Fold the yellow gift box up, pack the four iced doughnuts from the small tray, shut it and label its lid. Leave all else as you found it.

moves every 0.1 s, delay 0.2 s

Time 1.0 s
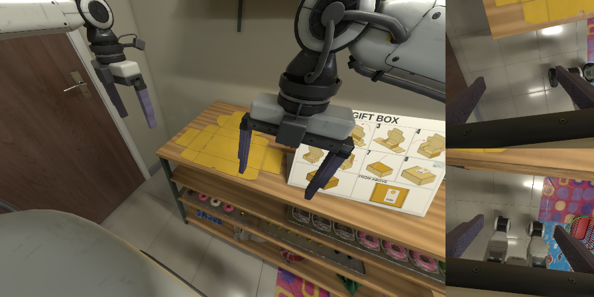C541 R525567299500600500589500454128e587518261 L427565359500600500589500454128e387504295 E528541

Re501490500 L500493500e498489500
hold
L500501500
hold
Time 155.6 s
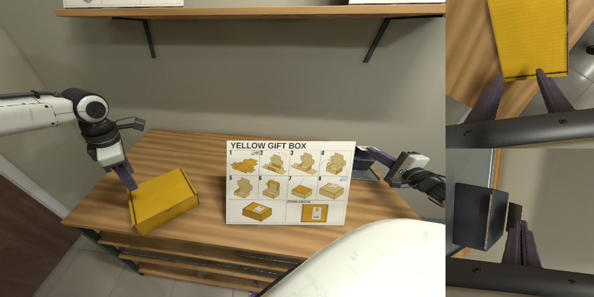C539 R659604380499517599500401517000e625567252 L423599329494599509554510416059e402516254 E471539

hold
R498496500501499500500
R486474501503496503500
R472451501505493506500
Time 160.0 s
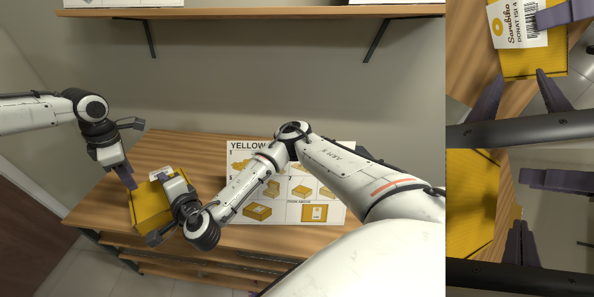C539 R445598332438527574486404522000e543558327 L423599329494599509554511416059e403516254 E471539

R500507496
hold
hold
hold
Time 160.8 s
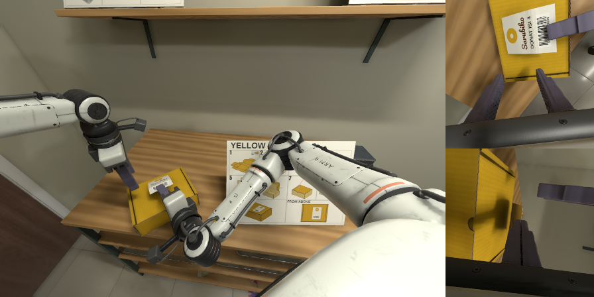C539 R445606327437527572485404523000e540563326 L424601331493599511554513417059e403518255 E471539

R502513498 L522524521500500500468
R502509499 L515520514
L507515506501500500500
R500501500499500500512 L502511502
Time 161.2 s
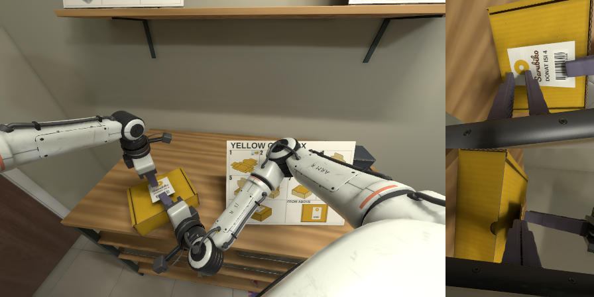C539 R445614325436527572485404523000e540568324 L433615341491599514553517417018e414527264 E471539

L499506500
R500499499
R505496492 L499505500
R514494485
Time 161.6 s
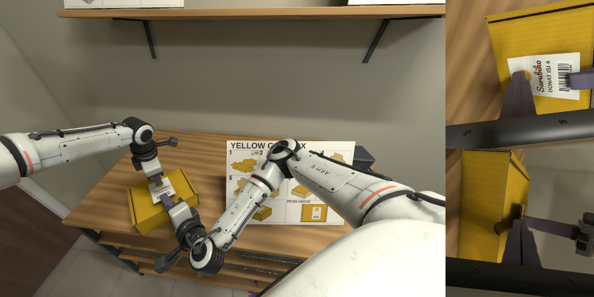C539 R446615325436527572485404523000e540568324 L435619343491598515553517417000e417530266 E471539

R528495483e513499502
R539494493e525494505 L498504501
R537494503499500499500e532489507 L499498499
R532494510497500498505e535484507 L501491496
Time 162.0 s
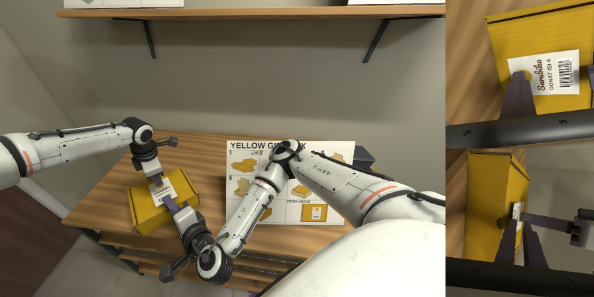C539 R452613320436528571485404524012e543568325 L436619343491599514553517417000e417530266 E471539

R525491512496500497500e532479506 L509492484
R520489512494501496513e529476505 L516498475
R517488512493501496500e529474504 L511507481
R515487512493500495514 L505512493
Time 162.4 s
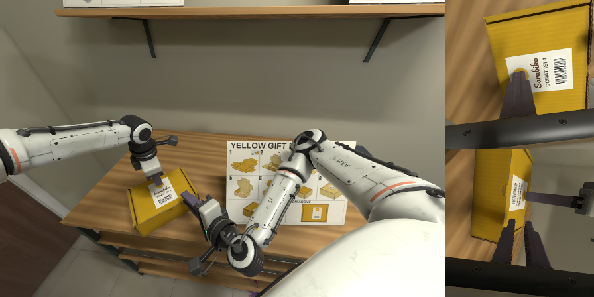C539 R467609323436532570482406527017e558561327 L437617339491599515553517417000e415526264 E471539

R511488514494500495500 L501510498
R506489514494500496508 L501505499
R503492512495500497500 L502499498
R502494508497500498500 L504492495
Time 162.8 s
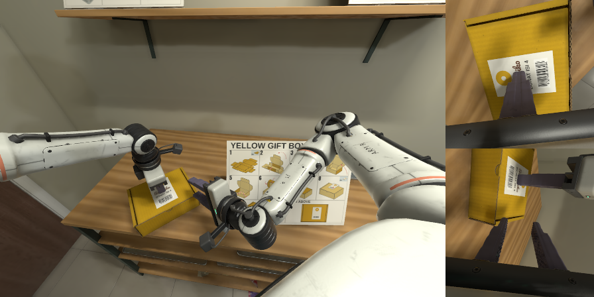C539 R473604329439544566475410537044e570550328 L440619334490598515553518417000e413525263 E471539

R501497504 L510493485e497486495
L514498477e497485495
L511507482
R500501500499500500500 L505512493
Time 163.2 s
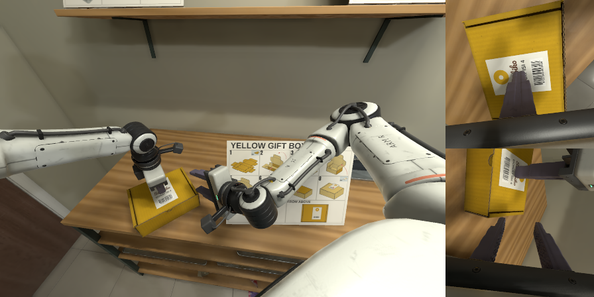C539 R475601332441549564473413542052e575544327 L443617331491598515553517417000e412522262 E471539

L501509498
L501504499
L501492499
L498478498499499499521
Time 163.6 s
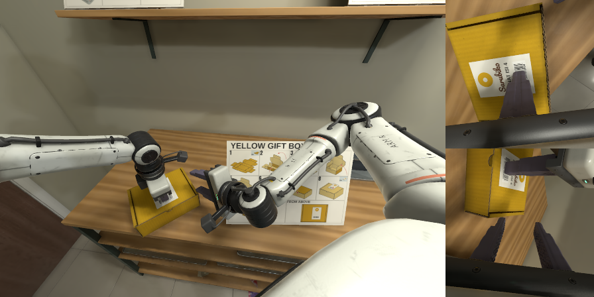C539 R474601332441550563473414542052e575544327 L446620326490598515553518417000e412521262 E471539

L486469490501495499500
L473470479501491499540e476474475
L468472475501489498540e474474470
L467474473501488498532
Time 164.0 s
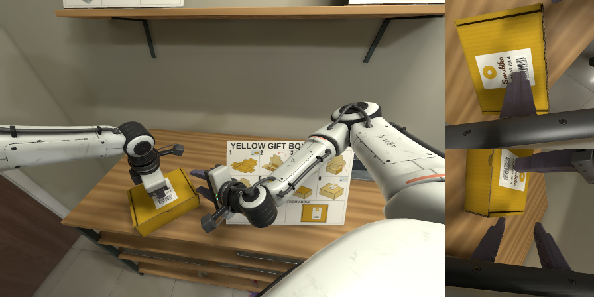C539 R474601332441550563473414542052e575544327 L443612324491598515556518419000e408516258 E471539

L465480470500489498500
L464487468500489498509
L464490468500489499500e476491463
L466490470500490499500e480491464
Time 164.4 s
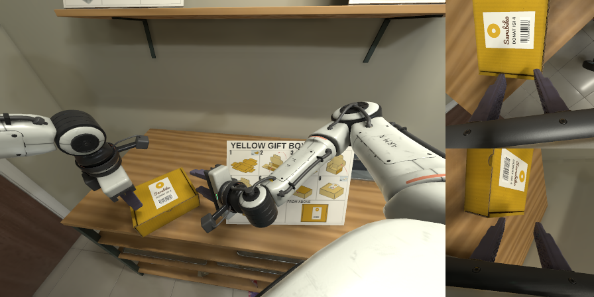C539 R475601332441550563473414542052e575544327 L430601314491598516568518429050e396507243 E471539

L480494481
R500500500 L493499494
hold
hold
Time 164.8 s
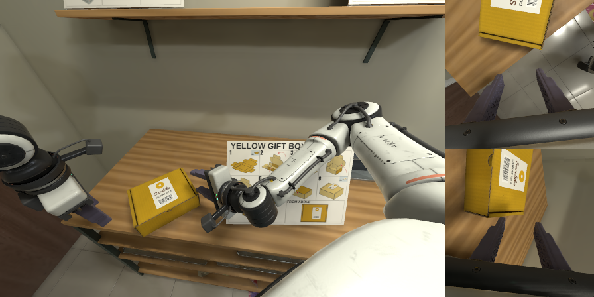C539 R475601332441550563473414542052e575544327 L416597300491598515579516441059e387504228 E471539

R492484503505500504506 L501500500500499500500
R485468506510500509512
R484464506511500510500e489498503
R486463505511500510518e489499502
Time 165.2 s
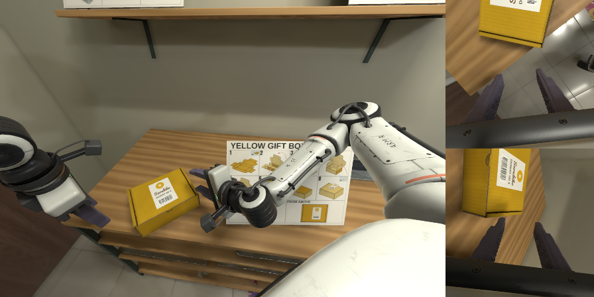C539 R473599333440546565475412540052e574544327 L415597300491598515579516441059e387504228 E471539

R487462503511500511500e491500502
R489466502511500510500e489500502
R494480501507500506500
R498493501
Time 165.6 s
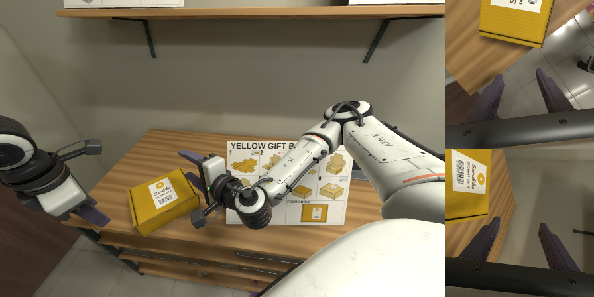C539 R467584335435528570488404526070e570544328 L415597300491598515579516441059e387504228 E471539

hold
hold
hold
hold
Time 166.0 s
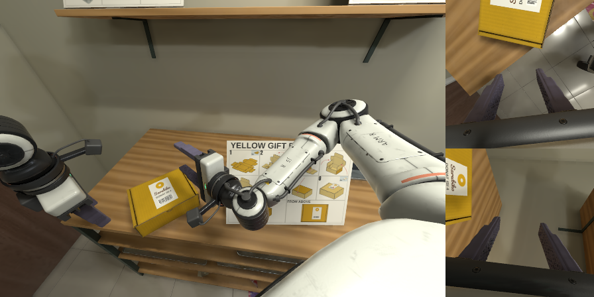C539 R465576335433517572495402518070e568543329 L415596300491598515579516441059e387504228 E471539

hold
hold
hold
hold
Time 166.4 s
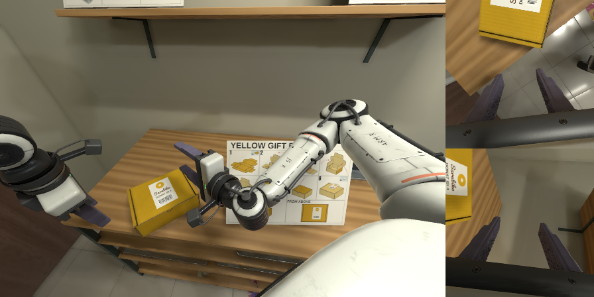C539 R465576335433517572495402518070e569544329 L415596300491598515579516441059e387504228 E471539

hold
hold
hold
hold
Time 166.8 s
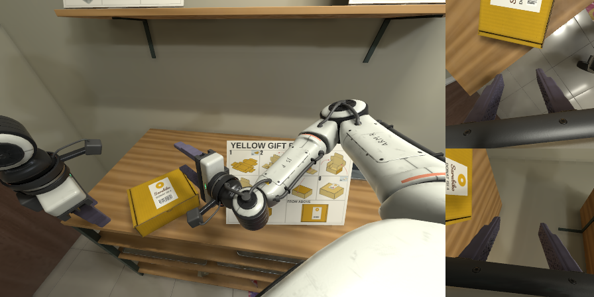C539 R465576335433517572495402518070e569544329 L415596300491598515579516441059e387504228 E471539

done
